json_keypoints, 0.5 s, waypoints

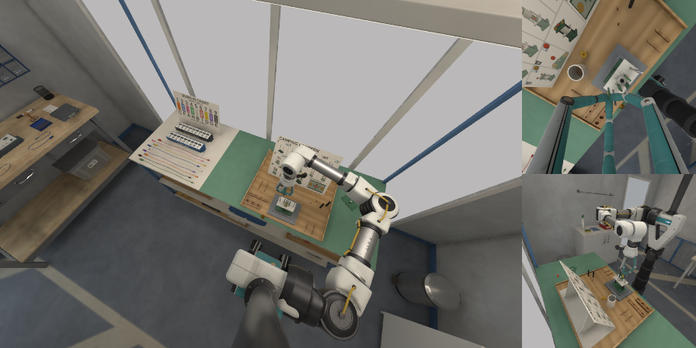R 438 65 221, 0 0 -100, -100 -10 0, 0, tips 0 -6 200, 5 4 200, -3 2 198. Base. Camera 37 23 1135, 43 20 -88, 42 -91 0
{"arm": {"points": [438.1, 64.7, 341.1, 447.5, 66.2, 221.1, 427.6, 64.3, 221.2], "thumb": [0.0, -6.3, 199.5], "index": [5.3, 4.0, 200.2], "middle": [-3.4, 2.3, 198.4]}, "base": [0.0, 0.0, 0.000]}

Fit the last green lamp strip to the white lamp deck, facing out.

{"arm": {"points": [441.7, 34.8, 307.2, 449.6, 30.2, 187.2, 432.1, 40.0, 187.3], "thumb": [0.0, 2.5, 196.6], "index": [-4.5, -7.0, 195.3], "middle": [3.2, -0.4, 195.8]}}
